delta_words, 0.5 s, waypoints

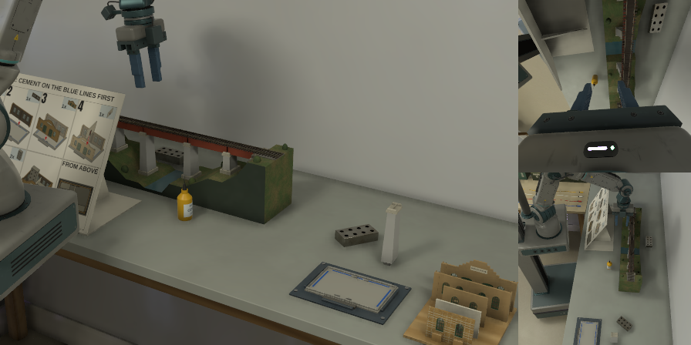R -229 512 1679, 13 99 -8, 50 0 87, 48. Camera 788, 1 40 92, 100 -2 0

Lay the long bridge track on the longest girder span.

done
